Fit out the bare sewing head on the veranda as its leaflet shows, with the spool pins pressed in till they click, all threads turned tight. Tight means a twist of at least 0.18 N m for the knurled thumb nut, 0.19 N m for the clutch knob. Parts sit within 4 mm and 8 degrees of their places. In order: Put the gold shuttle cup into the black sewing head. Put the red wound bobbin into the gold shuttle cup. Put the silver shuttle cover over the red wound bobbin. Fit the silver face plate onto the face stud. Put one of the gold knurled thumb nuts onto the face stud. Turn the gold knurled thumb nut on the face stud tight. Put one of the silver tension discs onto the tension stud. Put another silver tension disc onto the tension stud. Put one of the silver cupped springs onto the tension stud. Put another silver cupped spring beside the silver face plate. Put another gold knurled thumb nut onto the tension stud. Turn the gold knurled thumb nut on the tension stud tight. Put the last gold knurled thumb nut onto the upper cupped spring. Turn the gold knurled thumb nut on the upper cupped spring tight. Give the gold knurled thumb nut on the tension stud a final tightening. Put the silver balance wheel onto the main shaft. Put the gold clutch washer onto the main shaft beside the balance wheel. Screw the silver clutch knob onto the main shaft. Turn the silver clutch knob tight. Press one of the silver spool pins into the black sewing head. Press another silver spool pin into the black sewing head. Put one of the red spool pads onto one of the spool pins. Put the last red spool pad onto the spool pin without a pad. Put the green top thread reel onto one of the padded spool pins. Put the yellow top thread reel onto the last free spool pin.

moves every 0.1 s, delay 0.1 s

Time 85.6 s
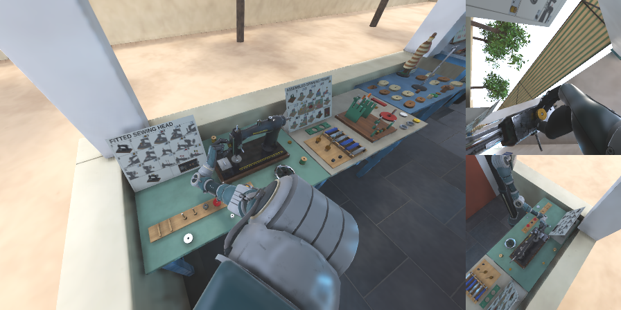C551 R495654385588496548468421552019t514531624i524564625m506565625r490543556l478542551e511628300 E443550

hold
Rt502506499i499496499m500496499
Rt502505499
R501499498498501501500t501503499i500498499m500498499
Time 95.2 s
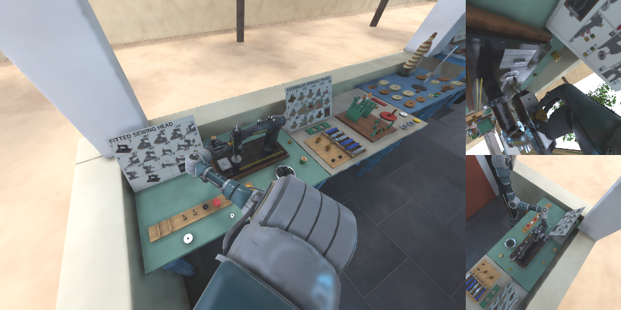C551 R495654384589501546457533584017t515529624i524560625m506563625r490541558l478541552e527632293 E443550

R501500498551500524500
R501500498552500524500r500501499
R501500498551500525500
R501499497546500522500
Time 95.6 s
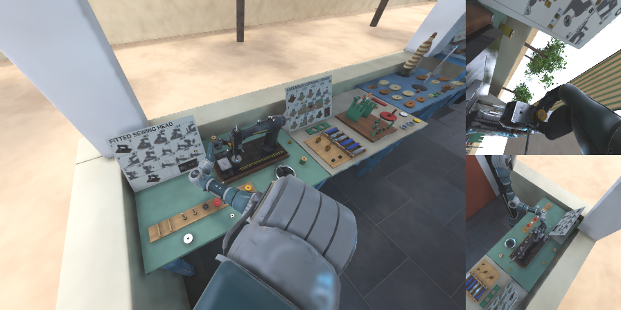C551 R495654385589500546459454579017t515529624i524560625m506563625r490542556l478542551e523632294 E443550

R501500497538500519500r499501499
R501500497534501517500
R501500497524501512500
hold
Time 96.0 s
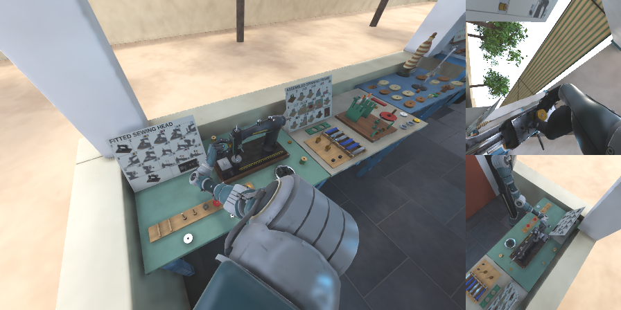C551 R495653385588500547474417549017t516530624i524560625m506563625r490542556l478542551e510629299 E443550

R501500496502501501500
hold
Rt500514496i498490497m500489496r500501500
R501500496498501499500t500506498i499496498m500495498
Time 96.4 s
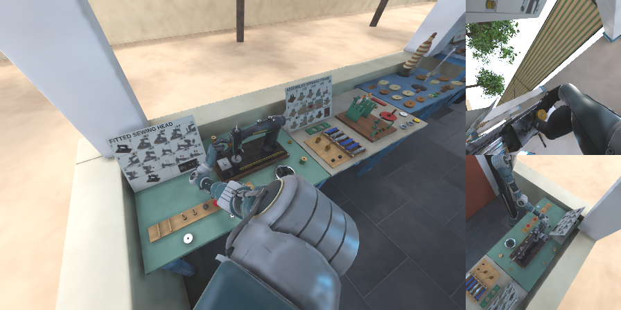C551 R495653385588499547476414545017t516530624i524560625m506563625r490543556l478542551e505626301 E443550

R500500496497501498500t500499500i500501500m499500500r500499500
R501500496490501495500t500499500m500501500r500499500
R500500497481501490500t500498500i500501500m500501500
R501499497469501484500t500498500i500501500m500502500
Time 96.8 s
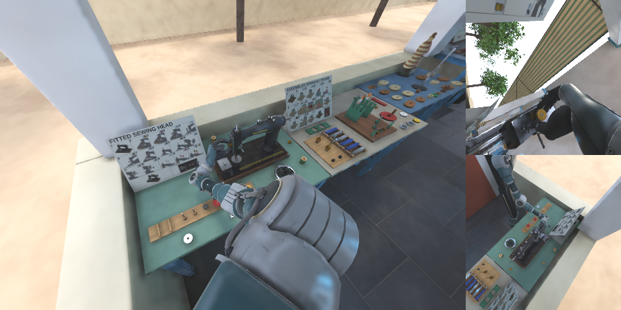C551 R495654385588500547472420553021t516528624i524563625m506566626r490542556l478542551e508628299 E443550

R501500498460501479500t500496500i500503499m500503499
R501499498454500477500t499496500i499507499m500505499r500500503l500499504
R500499498451500475500i499508500r500499504l500499503e526504490
R500498498449499474500i499504500r500498507l501498506
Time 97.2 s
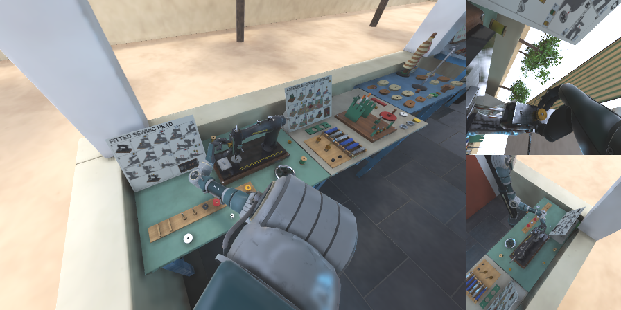C551 R495654384589500545455483588031t516524624i524570625m506570625r490542559l478541554e525633292 E443550

R500499499449499474500i500501501r500499505l500499503
R500499499449500474500r500500504l500500503
R500499499449500474500r500500502l500500502
R500499498448500474500t500499501r500500502
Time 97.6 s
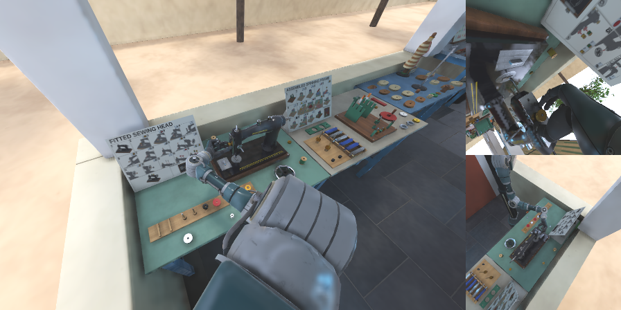C551 R495654385589499546464561571033t515524624i524571626m506571625r490540564l478540558e522632294 E443550

R500499498448500474500r500500502
R501498499449500474500l501500501
R502498499449501475500
R502498499460501480500
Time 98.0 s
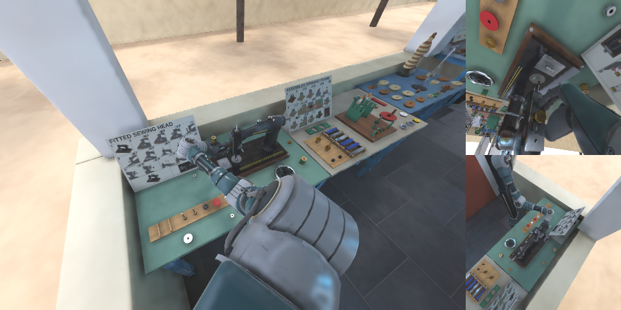C551 R495654384588499547492598517034t515523625i524571626m506571625r490540566l479539559e512627302 E443550

R501498499479501490500
hold
hold
hold
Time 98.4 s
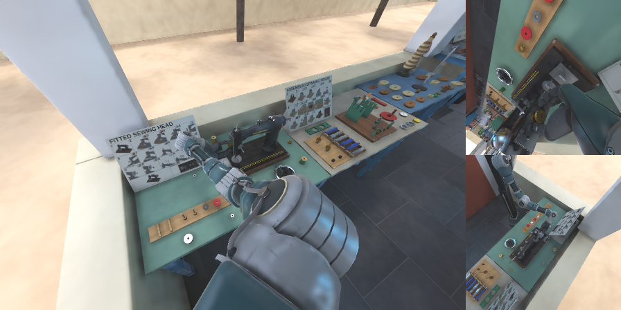C551 R496653384589500546506599490034t515523625i524571626m506571625r490540566l479540559e504621309 E443550

Rt500506500i500494500m500496501
R500499499
Rt500506500i500494500m500495500
Rt500501500i500494500m500494500
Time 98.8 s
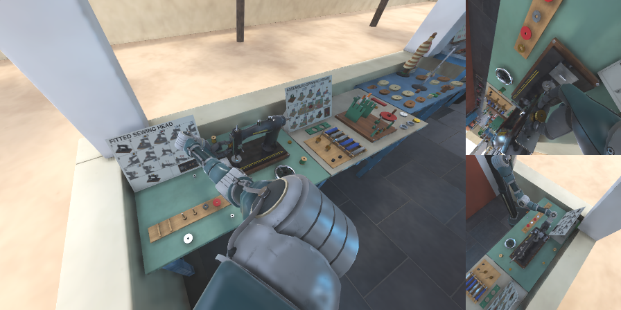C551 R496653384589499546506599490026t515526625i524566626m506568626r490540566l479540559e504621309 E443550

Ri500494499m500494499
Ri500493500m500495500
Ri500494500m500495500
Rt500507498i499498499m500498499
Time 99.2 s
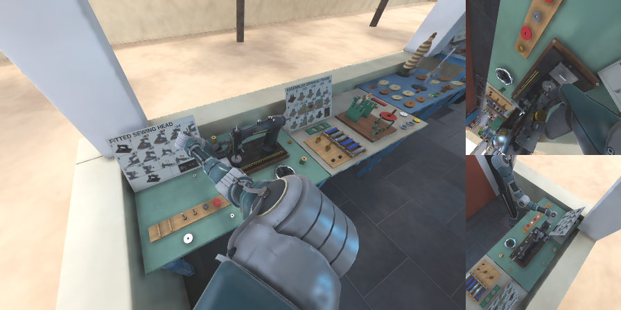C551 R496654384589500546506599490021t515525625i524560626m506562626r490540566l479540559e504621309 E443550

Rt501516495i499496497m500496497r500500498l500500498
Rt502524493i498492496m500492496r500500497
R500499498507500504500t502524493i498490497m500490496l501500497
R500500498521499510500t502522493i498490497r500500497
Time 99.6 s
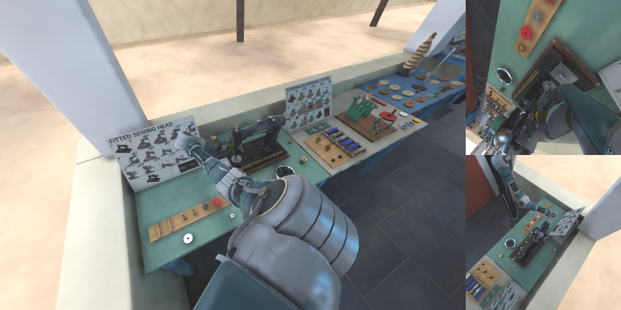C551 R496653385589499546505599491018t515528624i524560625m506562625r490540564l479540557e504621309 E443550

R500500498535499517500r500500497l501501498
R500500499544500522500i498490496m499490495l500500498
R500500499549500525500r500500497l500500498
R500499499551499525500
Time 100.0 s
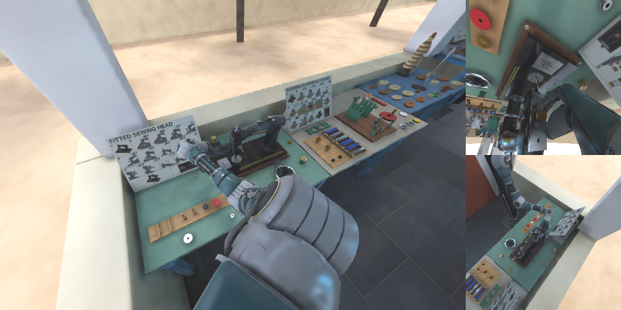C551 R495654385589500546480589540017t516529624i524559625m506562625r490540561l479540555e513628301 E443550

R500499499551499525500r500501497l500501498
R500499499551499525500
R500499498551500525500
R500499498551500525500t501520494m499488495r500501498l500501498
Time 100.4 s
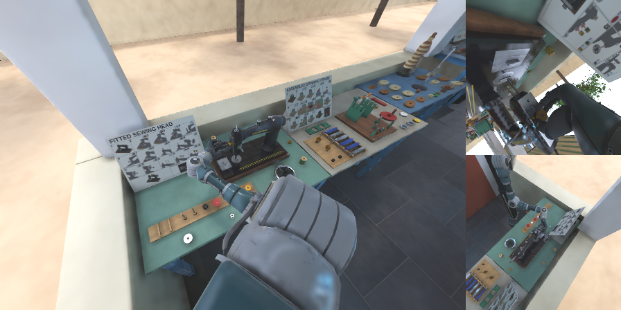C551 R495654385589500546456528585016t516530624i524560625m506563625r490541558l479541553e525633292 E443550

R500499498551500525500e493497508
R500499498551500525500
R500498498547500523500t501518494r499501499
R500499497540500520500
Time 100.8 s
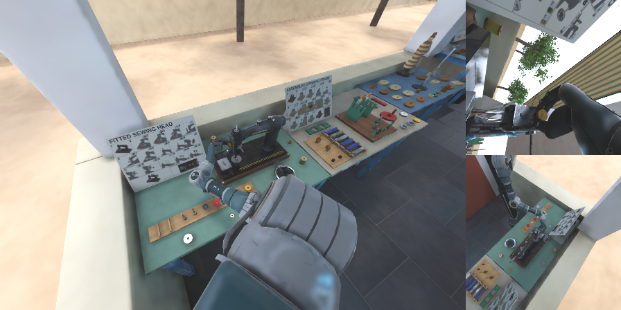C551 R495654385589500546462444573016t516530624i524560625m505564625r490542556l478542551e519632294 E443550

R501499497535500517500
R501499497528501514500
R501499496515501508500
hold
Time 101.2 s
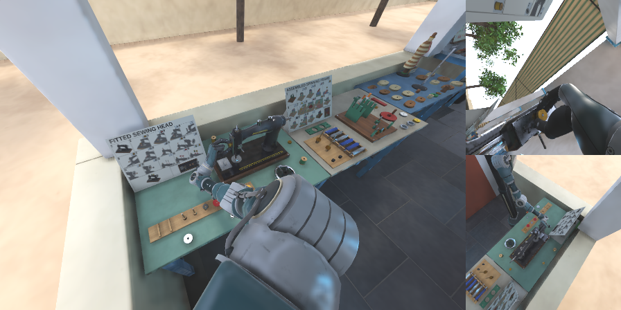C551 R495654385588499547475414545016t516531624i524560625m505564625r489542556l478542551e506627300 E443550

hold
R501499496498502499500t501515495i498491497m500488495
R500499495495502498500t500506498i499496499m500495498
R500499495487502494500t500499500i500501500m500501500
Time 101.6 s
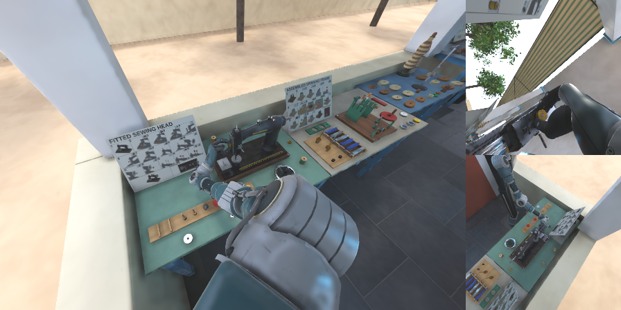C551 R495654385588499547475415546016t516530624i524560625m505564625r489542556l478542551e506627300 E443550

R501500496478501489500
R501500496466501483500t499499500i500501500m500502500
R501499497457501478500t499498500i500501500m500502500
R501499498452500475500t499496500i500503499m500504500r500500501
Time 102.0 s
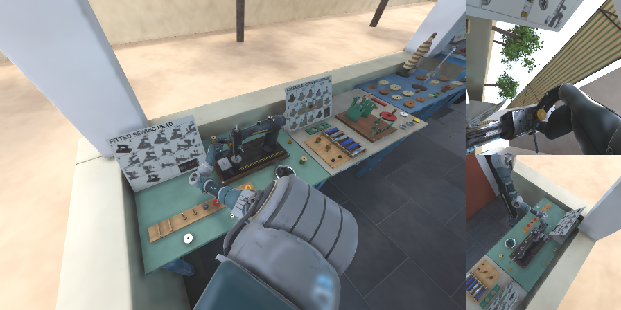C551 R495654384589500546460451578022t516528624i524564626m505567626r489542556l478542551e521632294 E443550

R501499499450500474500t499495500i499507499m500506499r501498503l500499501
R501499499449500474500i499508499m501504499r500498506l501498505
R500499498449500474500t500497500i499504500m501501500r500499504l500498504
R500499498449500474500r500500503l501498504
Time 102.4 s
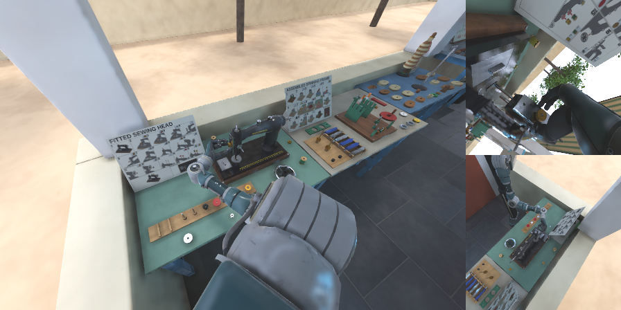C551 R495654385589499546455520587032t515524624i524571625m506572625r490540560l478540554e525634290 E443550

R500499498448500474500t500499500r500500502l500499505e478491519
R500498499448500475500r500500502
R501498499449500475500r500500502
R501499499449500474500r500500502
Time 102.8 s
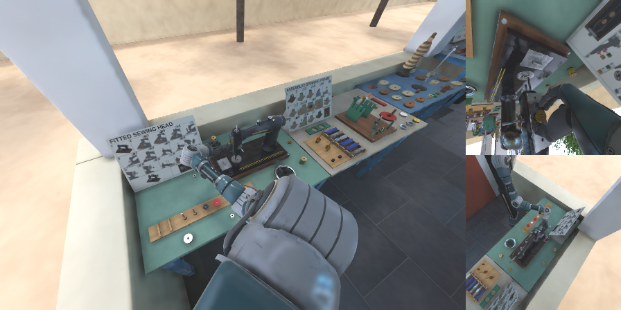C551 R495654384589499547481590538033t515523624i523571625m506571626r490541563l478539559e514629299 E443550

R502498499450501475500r500500502
R501497499465501483500r500500502
R501498499485501493500
R502499498497500499500
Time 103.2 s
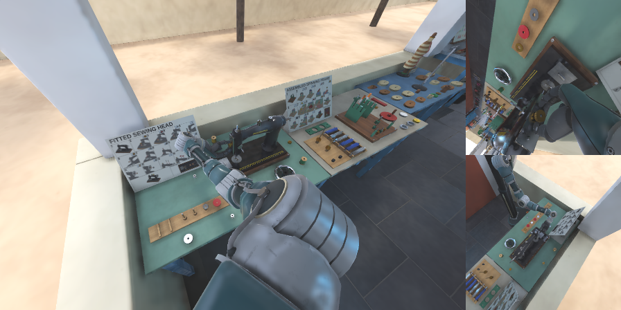C551 R496654384589499547506599490033t515523624i523571625m506571626r490540566l478539560e504621308 E443550

hold
hold
R500499499t500501500m500498499
Rt500504500i500496500m500494499
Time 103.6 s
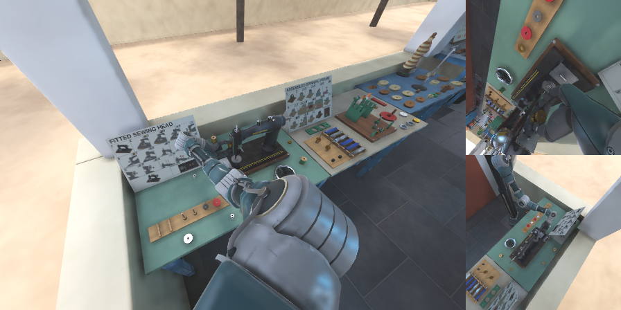C551 R496654384588500547506599490033t515523624i523571625m506571626r490540566l478539560e504621308 E443550

Rm500495500
Rt500504500i500496500m500496500
Rt500499500i500496500m500496500
Ri500496500m500495500
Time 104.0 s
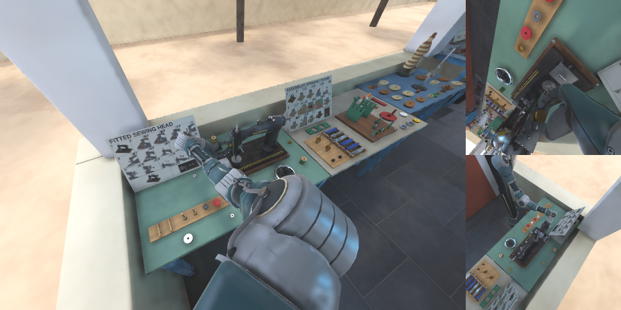C551 R496654384588500547506599490025t515526624i523566625m506565625r490540566l478539560e504621308 E443550

Ri500496500
Ri500496500m500501500
Ri500496500m500501500
Ri500496500
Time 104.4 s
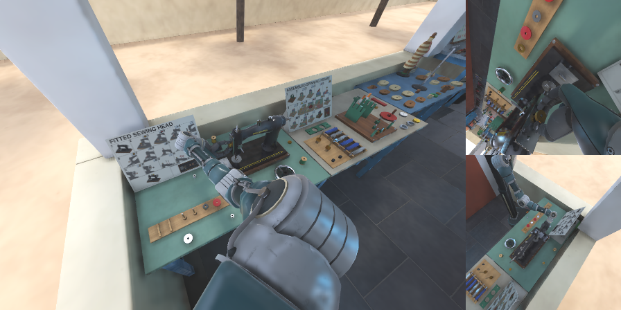C551 R496654384588500547506599490023t515524624i523562625m506563625r490540566l478539560e504621308 E443550

Rt500503500i500499500m500498500
Rt500509499i500497499m500496499r500500498l501501498
R500499499501500500500t501510498m500495498r500500497l501501497
R500499499511500505500t501511497i499495498m500495498
R500499498525500513500t501512497i499494498m500494498r500500497l501500497
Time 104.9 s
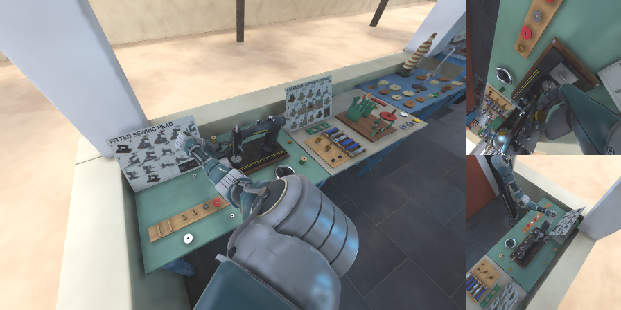C551 R496654384589499547506599490020t515527624i524561625m506562625r490541564l479539558e504621308 E443550

R501500498538500519500t501513496m500493497r500500497
R501500498546500523500t501514496i499493498l500500498
R500499498550499525500t502516495i498493497m499491496r500500497l500500498
R500499498551499525500t502518495i498492497m499490496l500501498
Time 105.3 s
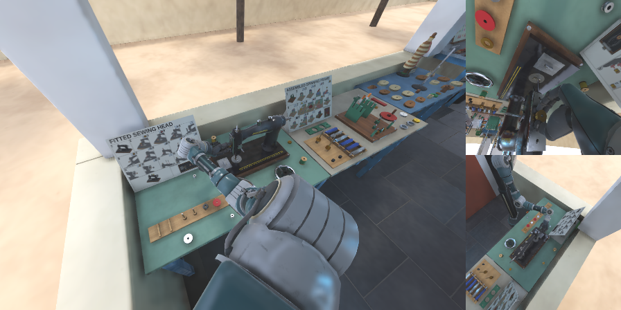C551 R496654384589500546477586545018t515528624i524559625m507562625r490540561l479540555e518631297 E443550

R500499499551500525500t503518495m499489495r500501497l500501498
R500499498551500525500t503517495l500501498
R500499498551499524500r500501498
R500499498551499524500
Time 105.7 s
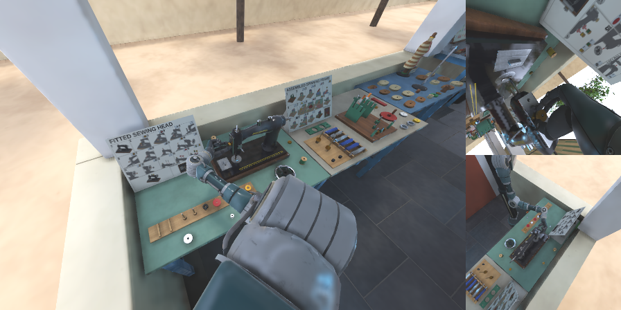C551 R496654384589501545457533584017t515529623i523560625m506563625r490541558l478541552e525633290 E443550

R500499498552500525500i498490496m499488494r499501499l500501499
R500499498551500525500
R500499497545500522500
R501500497538500519500t500515495m500488495r500501499
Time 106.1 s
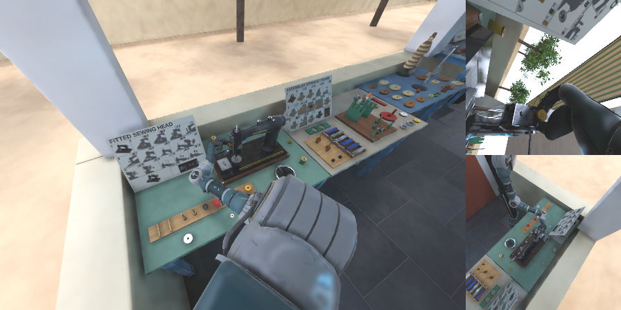C551 R495654385589500546459454579017t516530623i523561625m505563625r490542556l478542551e521633292 E443550

R501500497534501516500
R500500496524501512500
R500499496512501506500
hold
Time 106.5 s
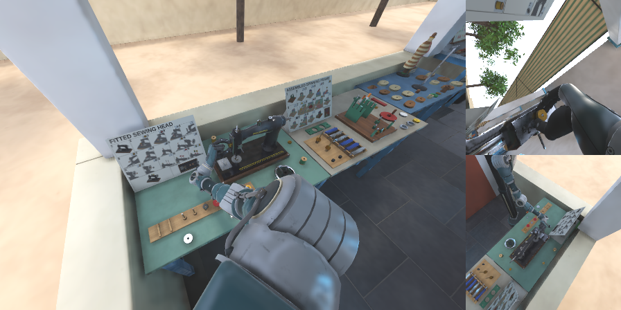C551 R495654385588500547475416547017t515530623i523561625m505564625r490543556l478542551e506627299 E443550

R501500496
hold
Rt500514496i499490497
R501500496498501499500t500507499i499495499m500494498
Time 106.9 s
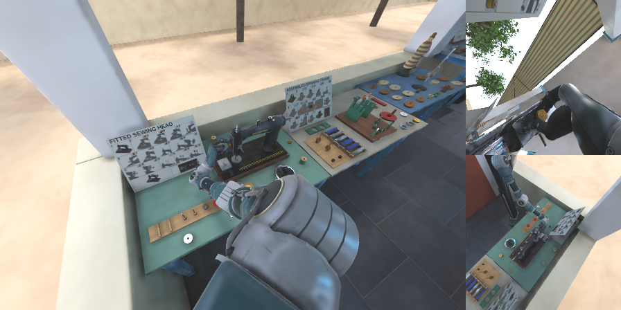C551 R495654385588500547476414544017t515530623i523561625m505563625r490543556l478542551e504626300 E443550

R500500495497501498500t500499500i499500500m500499500
R500500496490501495500i499501500m500501500
R500500496482500490500t500498499i500501499m500501499
R501499497470500485500t500498500i500501499m500501499
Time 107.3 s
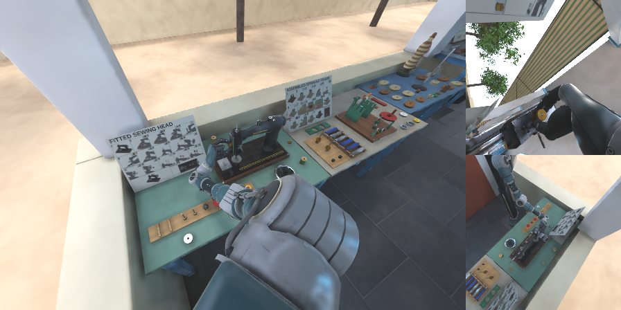C551 R495654385589500546471423556021t516529623i523564626m505566626r490543556l478542551e511629297 E443550

R501499498459501479500t500497500i500502499m500502499
R501499498453500475500t500496501i500506500m500505500r500499502l500499501
R500499498451500474500i500506500m501505500r500498506l501498505
R500499498451500475500t499497500m501503500r500499505l500498504
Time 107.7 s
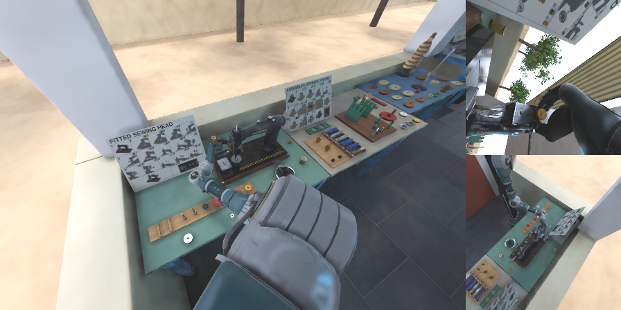C551 R495654384589500545455482588030t516525624i523570625m506571625r490541558l478541552e524634290 E443550

R499499498451500476500t499498500i500501500r500499503l501498504e500501499
R500499499451499475500r500500502l501499504
R501498500450499475500r500500502l501500504
R500498499449500475500r500500502
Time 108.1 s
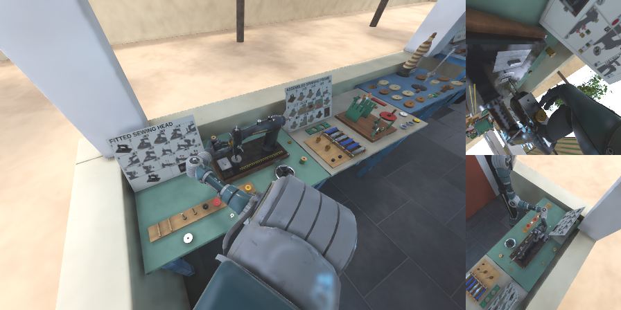C551 R495654385589499546460549578033t515523624i523571625m506571625r490541562l479539557e523634290 E443550

R499498498449500474500r500500502
R500499498449500474500r500500502l500500501
R502499499449500474500r500500502
R502498499456501479500
